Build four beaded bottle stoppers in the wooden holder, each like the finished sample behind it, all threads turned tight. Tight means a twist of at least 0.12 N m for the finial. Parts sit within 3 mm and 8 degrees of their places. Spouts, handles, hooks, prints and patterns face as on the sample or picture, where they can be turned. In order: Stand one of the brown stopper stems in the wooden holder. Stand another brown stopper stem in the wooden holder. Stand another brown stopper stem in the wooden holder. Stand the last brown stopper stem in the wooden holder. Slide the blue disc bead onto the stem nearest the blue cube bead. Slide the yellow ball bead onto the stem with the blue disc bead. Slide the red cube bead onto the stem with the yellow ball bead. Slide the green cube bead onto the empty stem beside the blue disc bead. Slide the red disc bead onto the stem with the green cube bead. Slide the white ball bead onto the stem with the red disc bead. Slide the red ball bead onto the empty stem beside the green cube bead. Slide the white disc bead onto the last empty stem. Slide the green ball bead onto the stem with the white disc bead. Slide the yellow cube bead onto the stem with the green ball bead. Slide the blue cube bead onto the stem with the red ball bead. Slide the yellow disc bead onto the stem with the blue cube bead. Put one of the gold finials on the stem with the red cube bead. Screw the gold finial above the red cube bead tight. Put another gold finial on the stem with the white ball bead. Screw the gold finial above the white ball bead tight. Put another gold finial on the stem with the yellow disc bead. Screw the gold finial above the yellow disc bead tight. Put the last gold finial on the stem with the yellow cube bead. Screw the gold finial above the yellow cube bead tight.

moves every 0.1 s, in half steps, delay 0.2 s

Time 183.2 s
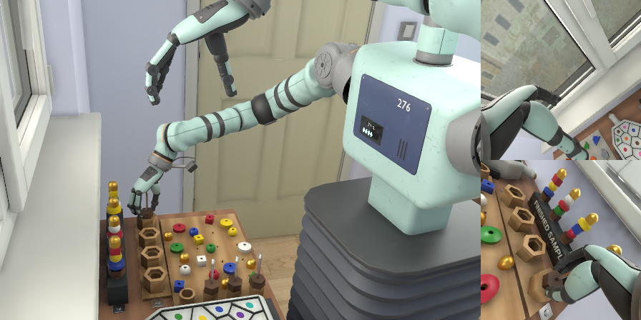C526 R451660489500600500428500430025t513520605i520557605m506557605e527606546 L488543382500600500593500537081t513510603i518411604m503410605e565509339

R502500499
Rt502511498
hold
hold
Rt500506499i500498499m500498499
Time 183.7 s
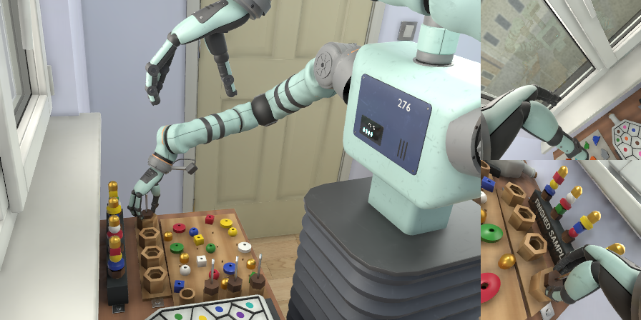C526 R451661489500600500428500430025t513520605i520557605m506557605e527606546 L488543382500600500593500537081t513510603i518411604m503410605e565509339

Rt499500500i500499500m500499500
Rt500499500i500501500m500501500
Rt500498500i500502500m500502500
Rt500498500i500503500m500503500
Rt500497500i500503500m500503500
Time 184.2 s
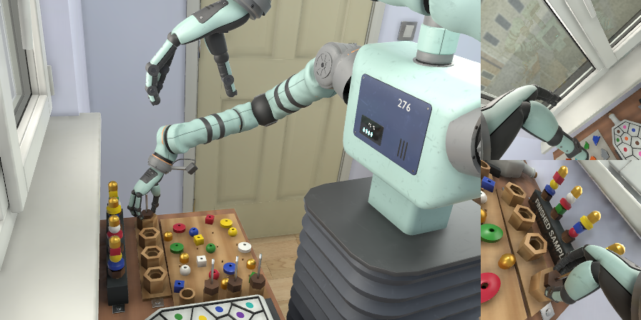C526 R451661489500600501428500430027t513518605i520558605m506558605e527606546 L488543382500600500593500537081t513510603i518411604m503410605e565509339

Rt500493500i500510500m500508500
Rt500494500i500511500m500509500
Rt500496500i500508500m499509500
Ri500501500m500503500
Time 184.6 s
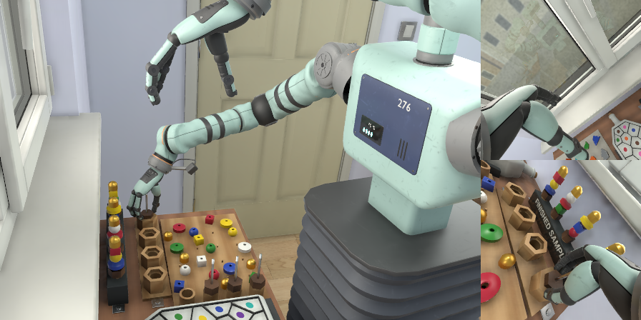C526 R451661489500600500428500430038t513514605i520564605m506563605e527606546 L488543382500600500593500537081t513510603i518411604m503410605e565509339

Rm500499500
hold
hold
hold
R501488498e501504498
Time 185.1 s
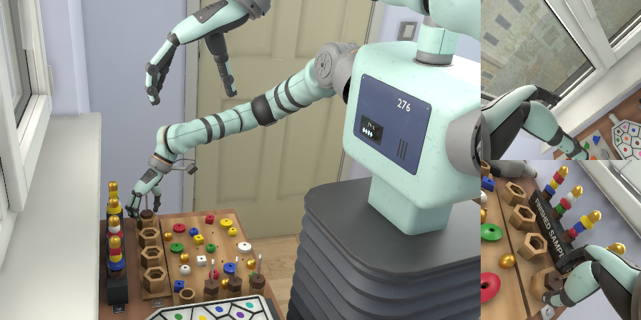C526 R451661489500600500428500430044t513511605i520568605m506568605e527606546 L488543382500600500593500537081t513510603i518411604m503410605e565509339

R503474497
R511452488500498500500
R521426473500496500500
R536422452500492500500
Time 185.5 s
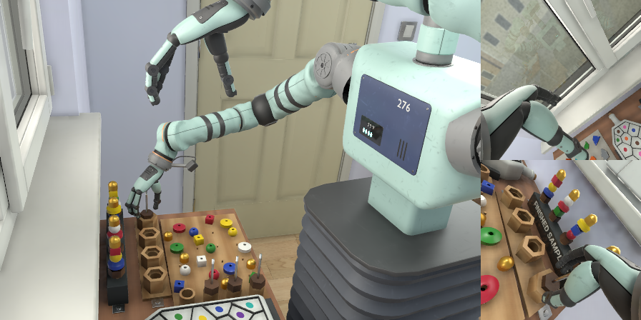C526 R452658488500600501428501430044t513511605i520567605m506567605e527606546 L488543382500600500593500537081t513510603i518411604m503410605e565509339

R550434434500488500500
R557454422499486498500
R561476414499484498500
R563490414498484501500e490530465
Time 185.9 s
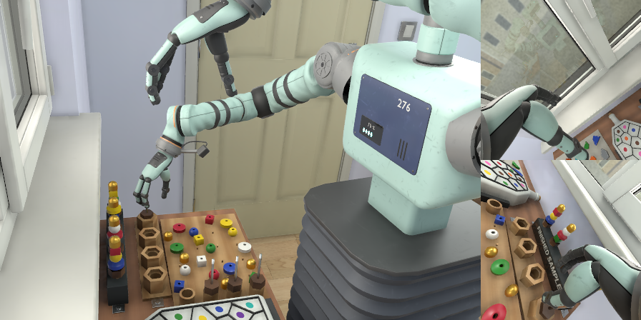C526 R460643477500600501433500426044t513511605i520567605m506567605e525602549 L488543382500600500593500537081t513510603i518411604m503410605e565509339

R565496413498484501500e492536457
R567496413499484498500
R565496413499484498500
R563496414500484500500
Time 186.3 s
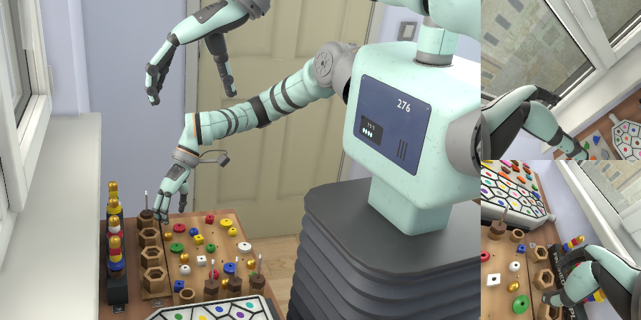C526 R474642458500600501443500418044t513511605i520567605m506567605e522607542 L488543382500600500593500537081t513510603i518411604m503410605e565509339

R565498413500484500500
R563498416498486501500e492532434
R559496421498486499500e495530433
R547496437499488498500
